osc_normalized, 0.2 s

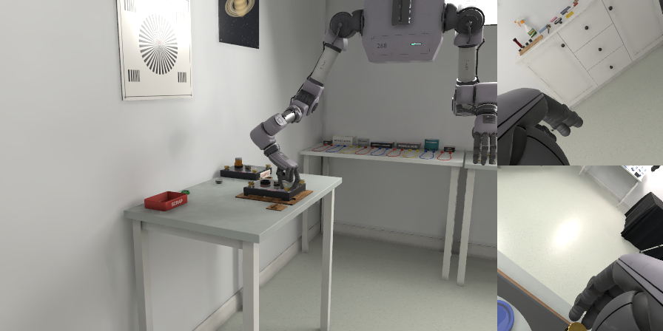R 328 -350 61, 0 -1 -100, 3 100 -1, 25, tips 15 27 125, 22 66 125, 5 67 125, -11 40 66, -27 38 59. L 310 280 215, 0 0 -100, -100 0 0, 96, tips 15 12 123, 26 -105 124, 5 -107 125, -16 -106 122, -40 -102 103. Base. Camera 1770 181 434, -88 -43 -19, -43 90 0

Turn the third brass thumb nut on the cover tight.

[0.000, -0.009, -0.009, 0.001, 0.002, 0.663, 0.49, 0.000, 0.000, 0.000, 0.000, 0.000, 0.000, 0.000, 0.000, 0.000, 0.000, 0.000, 0.000, 0.000, 0.000, 0.000, 0.000, 0.000, 0.000, 0.000, 0.000, 0.000, -1.00, 0.000, 0.000, 0.000, 0.000, 0.000, 0.000, 0.000, 0.000, 0.000, 0.000, 0.000, 0.000, 0.000, 0.000, 0.000, 0.000, 0.000, 0.000]
